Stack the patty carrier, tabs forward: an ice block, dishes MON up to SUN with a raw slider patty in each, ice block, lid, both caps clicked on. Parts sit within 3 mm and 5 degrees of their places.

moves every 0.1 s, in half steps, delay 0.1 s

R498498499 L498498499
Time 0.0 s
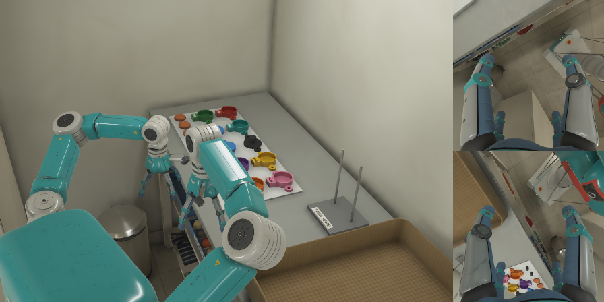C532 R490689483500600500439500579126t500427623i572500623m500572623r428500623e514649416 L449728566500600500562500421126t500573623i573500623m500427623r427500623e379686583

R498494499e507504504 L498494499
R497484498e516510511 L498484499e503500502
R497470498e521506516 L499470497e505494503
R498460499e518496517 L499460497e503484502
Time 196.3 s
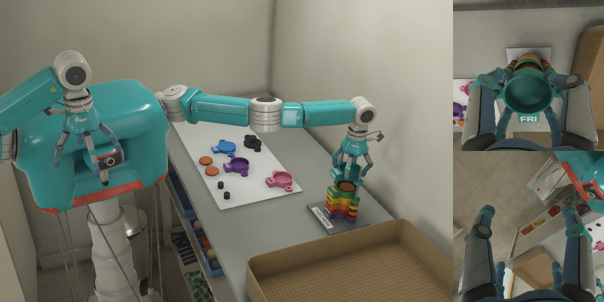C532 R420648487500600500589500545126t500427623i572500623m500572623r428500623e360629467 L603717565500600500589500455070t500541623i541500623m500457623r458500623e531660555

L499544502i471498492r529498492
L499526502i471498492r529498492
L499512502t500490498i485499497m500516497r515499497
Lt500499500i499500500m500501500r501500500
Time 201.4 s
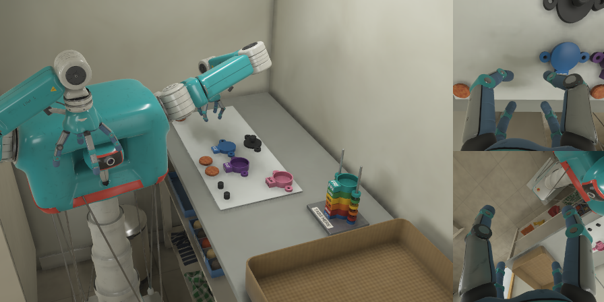C532 R420648487500600501589500545126t500427623i572500623m500572623r428500623e360629467 L486731691500600500591500458066t500540623i540500623m500460623r460500623e528646636

L428530579
L428528579
L428528579502498501500
L433526570
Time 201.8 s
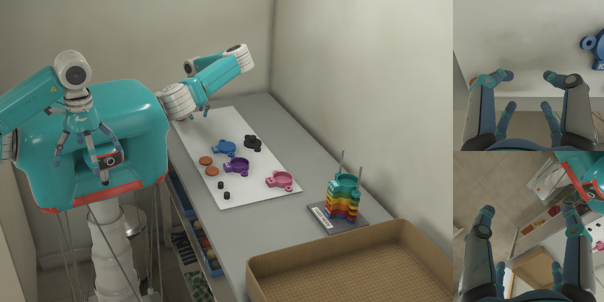C532 R420648487500600501589500545126t500427623i572500623m500572623r428500623e360629467 L470738708500600500591500458066t500540623i540500623m500460623r460500623e514655654

L444522560
L461514540
L478506522
L492502510
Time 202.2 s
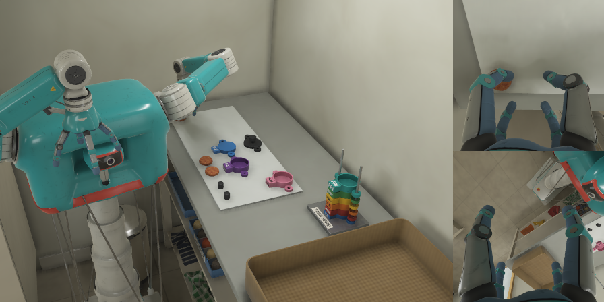C532 R420648487500600500589500545126t500427623i572500623m500572623r428500623e360629467 L459742720500600500591500459066t500540623i540500623m500460623r460500623e500663665

L498500503
hold
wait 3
L501498498
hold
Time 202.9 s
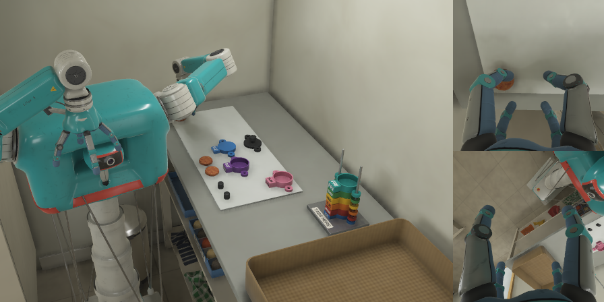C532 R420648487500600500589500545126t500427623i572500623m500572623r428500623e360629467 L459742720500600501591500459066t500540623i540500623m500460623r460500623e499663665

hold
hold
B496500500
B484500500
B470500500
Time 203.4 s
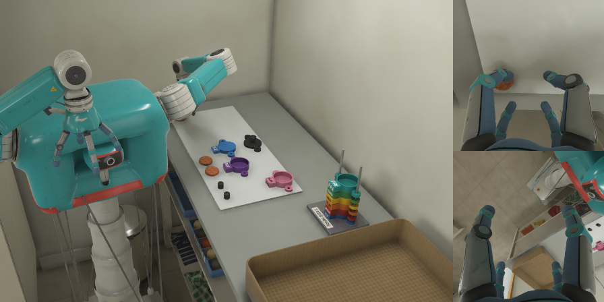C532 R420648487500600501589500545126t500427623i572500623m500572623r428500623e359629469 L459742721500600501591500459066t500540623i540500623m500460623r460500623e498663668

B464500500
B470500500
B483500500
hold
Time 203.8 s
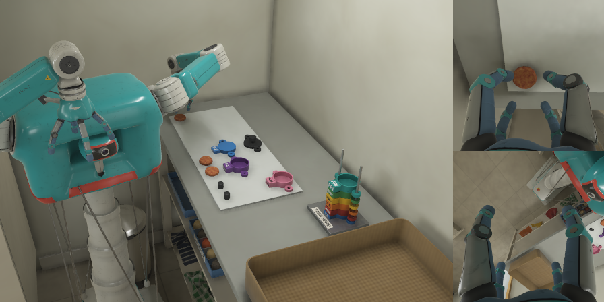C532 R413647502501600500589500545126t500427623i572500623m500572623r428500623e353629480 L452743734500600500591500459066t500540623i540500623m500460623r460500623e493663678

hold
hold
L497502505
hold
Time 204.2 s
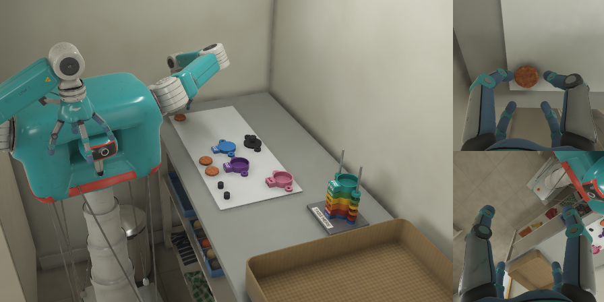C532 R413648500500600501589500545126t500427623i572500623m500572623r428500623e353629480 L452742733500600501591500459066t500540623i540500623m500460623r460500623e492663679

hold
hold
hold
hold
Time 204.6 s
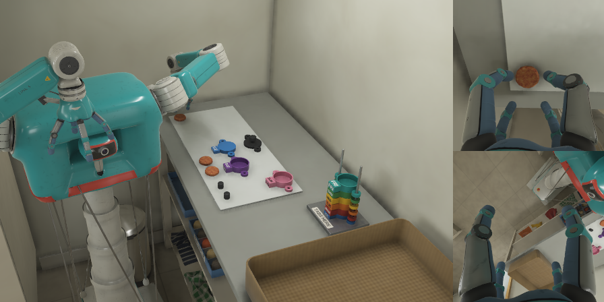C532 R413648500500600500589500545126t500427623i572500623m500572623r428500623e353629480 L452743733500600501591500459066t500540623i540500623m500460623r460500623e492663679

hold
hold
hold
hold
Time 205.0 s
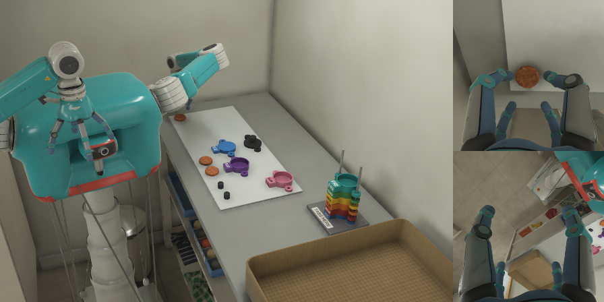C532 R413648500500600500589500545126t500427623i572500623m500572623r428500623e353629480 L452743733500600501591500459066t500540623i540500623m500460623r460500623e492663679

hold
L497520501
L496540503
L497552505
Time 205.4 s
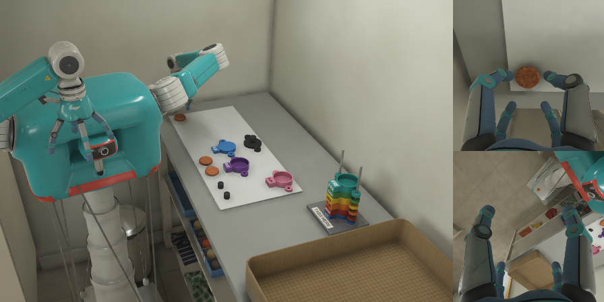C532 R413648500500600500589500545126t500427623i572500623m500572623r428500623e353629480 L452744734500600501591500459066t500540623i540500623m500460623r460500623e492664679

L498550503
L500536500
L500520500
L500508500
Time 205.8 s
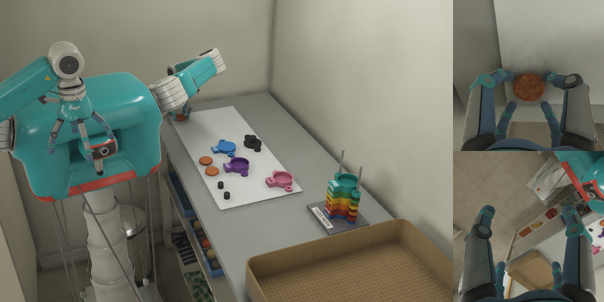C532 R413648500500600500589500545126t500427623i572500623m500572623r428500623e353629480 L452755734500600500591500459066t500540623i540500623m500460623r460500623e489669680

hold
hold
Lt500496500i496500500m500504500r504500500
Lt500488500i488500500m500512500r512500500
Lt500488500m500512500r512500500
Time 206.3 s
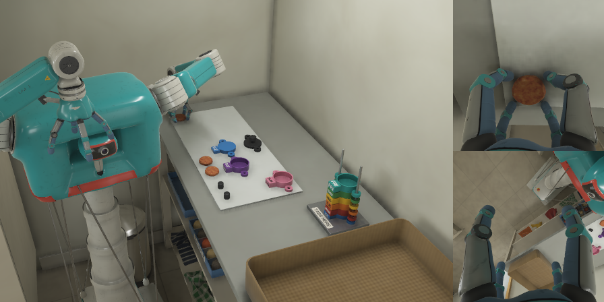C532 R413648500500600500589500545126t500427623i572500623m500572623r428500623e353629480 L452756734500600501591500459065t500539623i539500623m500461623r461500623e489670680

Lt500497499i497500499m500504499r503500499
Lt500495498i493500498m500508497r507500498
Li492500498m500509497r508500498
Lm500508498
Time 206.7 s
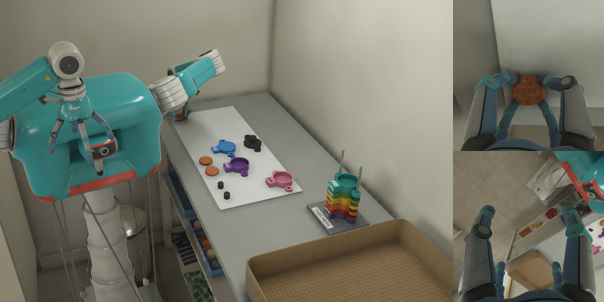C532 R413648500500600500589500545126t500427623i572500623m500572623r428500623e353629480 L452756734500600501591500459049t500531623i532500623m500468623r469500623e489670680

hold
hold
L500472500
L501446498
L516424484
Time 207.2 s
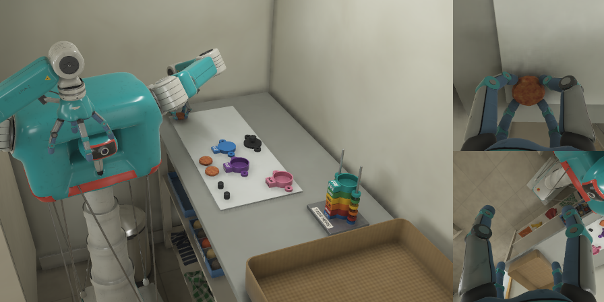C532 R413648500500600500589500545126t500427623i572500623m500572623r428500623e353629480 L452752734500600501591500459049t500531623i531500623m500469623r469500623e489669680

L534420464
L553434447
L566454431
L571464425
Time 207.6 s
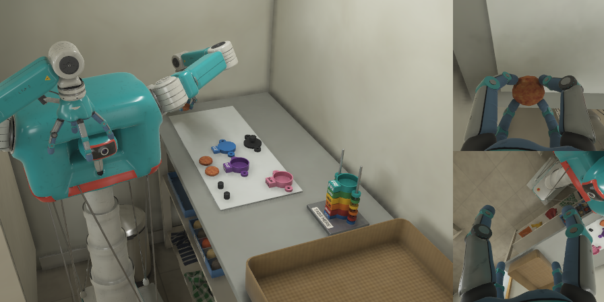C532 R413648500500600500589500545126t500427623i572500623m500572623r428500623e353629480 L462737723500600501591500459048t500531623i531500623m500469623r469500623e505657670

L571466425
L571468425
L571468425
L570468424
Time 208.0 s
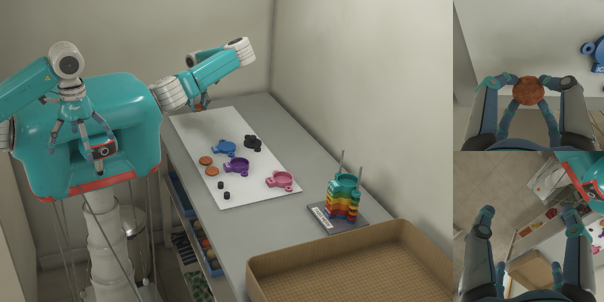C532 R413648500500600500589500545126t500427623i572500623m500572623r428500623e353629480 L476731709500600501591500459048t500531623i531500623m500469623r469500623e516650658

L570468424
L571466425
L571466425498502499500
L571468425e522474398
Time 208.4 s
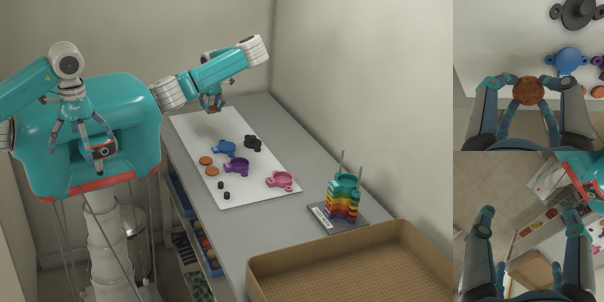C532 R413648500500600500589500545126t500427623i572500623m500572623r428500623e353629480 L493723690500600501591500458048t500531623i531500623m500469623r469500623e526639632

L571468425
L570466427
L569466426
L570466424
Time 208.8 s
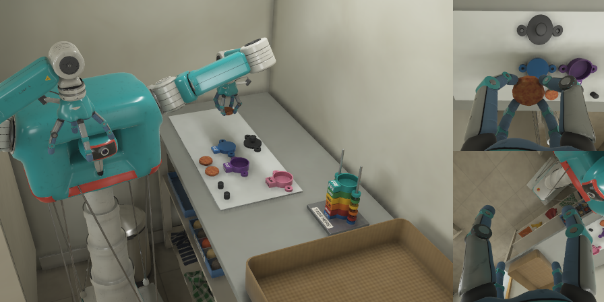C532 R413648500500600500589500545126t500427623i572500623m500572623r428500623e353629480 L507717676500600501591500458048t500531623i531500623m500469623r469500623e528636615

L571466425
L570468427
L570468427499502502500
L570466427
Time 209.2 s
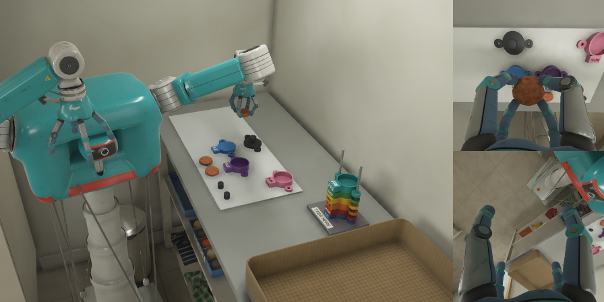C532 R413648500500600500589500545126t500427623i572500623m500572623r428500623e353629480 L523710659500600501591500458048t500531623i531500623m500469623r469500623e525633593

L571466425
L571466425498500499500
L570466427
L570466427e473500453
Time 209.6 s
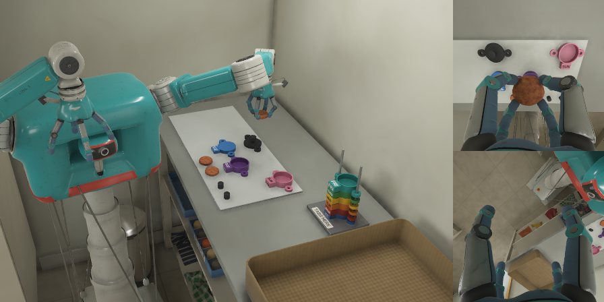C532 R413648500500600500589500545126t500427623i572500623m500572623r428500623e353629480 L540702641500600500590500457048t500531623i531500623m500469623r469500623e518635573

L569466426e476500461
L569466426e480506466
L569468429e485508473
L565470433e491506483
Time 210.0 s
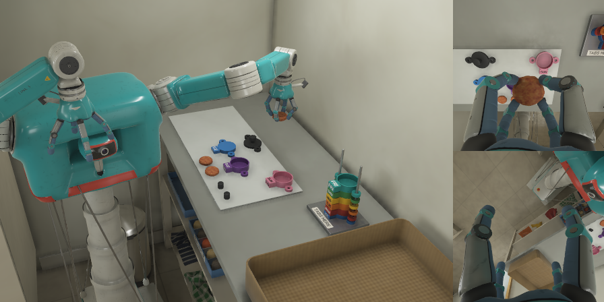C532 R413648500500600500589500545126t500427623i572500623m500572623r428500623e353629480 L556695624500600500590500457048t500531623i531500623m500469623r469500623e514636565

L554474443e494504490
L536482465500502500500
L519488483i493501498r506501498
L507494495
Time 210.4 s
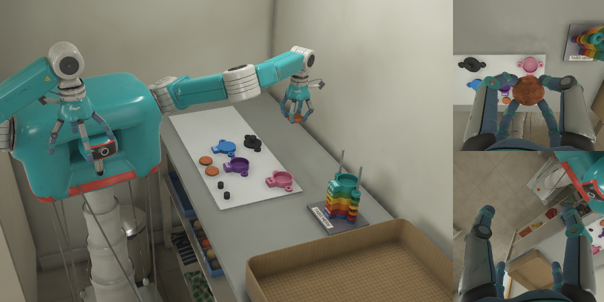C532 R413648500500600501589500545126t500427623i572500623m500572623r428500623e353629480 L564692615499600501590501456048t500531623i531500623m500469623r469500623e513637564

L503496499i493501498r506501498
Li493501498r506501498
Li493501498r506501498
Li493501498r506501498
Li493501498r506501498
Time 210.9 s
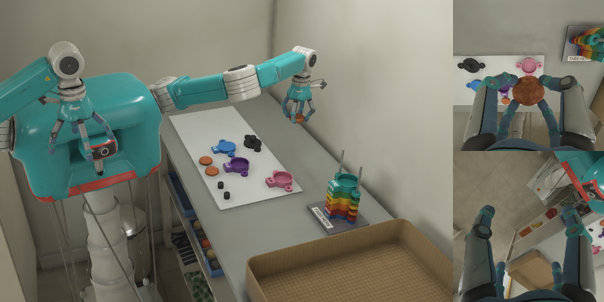C532 R413648500500600500589500545126t500427623i572500623m500572623r428500623e353629480 L565692615500600500590500456048t500531623i531500623m500469623r469500622e513637564

Li493501498m501507499r506501499
Li493501498r506501499
Li493501498r506501499
L498496503i493501498r507501498
Li493501498r507501498
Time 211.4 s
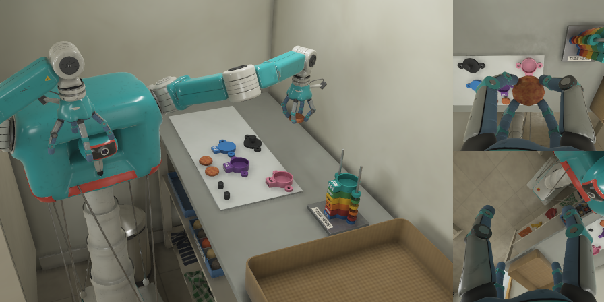C532 R413648500500600500589500545126t500427623i572500623m500572623r428500623e353629480 L565692615500600500590500456048t500531623i531500623m500469623r469500623e513637564

Li493501498r507501498
Li493501498r506501498
Li493501498r506501498
Li493501498r506501498 B503500500
Li493502498r506502498 B512500500
Li493502498r506502499 B525500500
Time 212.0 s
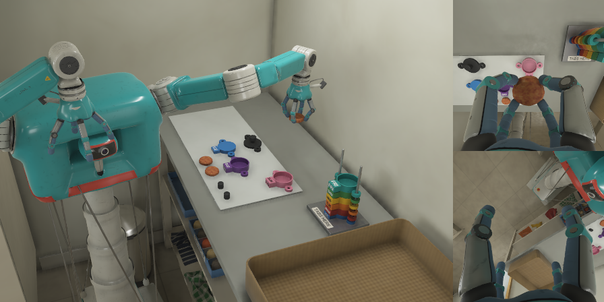C532 R414648500500600500589500545126t500427623i572500623m500572623r428500623e354629478 L565691615500600500590500456048t500531623i531500623m500469623r469500622e514637562

Li493502498r506502499 B537500500
L502500492i493502498r506502499 B547500500
Li493502498r507502498 B555500500
Li493502498r507502498 B560500500
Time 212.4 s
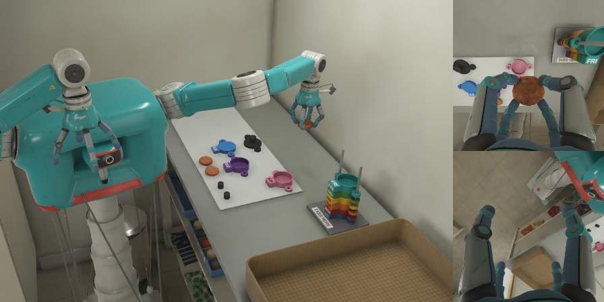C532 R422648484500600500589500545126t500427623i572500623m500572623r428500623e363629461 L573691599500600500590500456048t500531623i531500623m500469623r469500623e523637544

Li493502498r507502498 B563500500
Li493502498r506502498 B562500500
Li493502498r506502498 B557500500
Li493502498r506502498 B549500500
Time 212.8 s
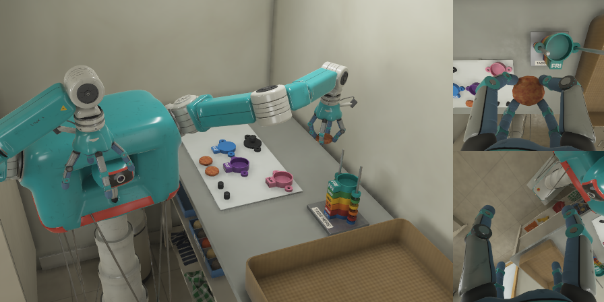C532 R433648462500600501589500545126t500427623i572500623m500572623r428500623e373629443 L584692577500600500590500456048t500531623i531500623m500469623r469500623e532637526

Li493502498r506502498 B540500500
Li493502498r506502498 B528500501
Li493502498r506502499 B514500501
Li493502498r506502499
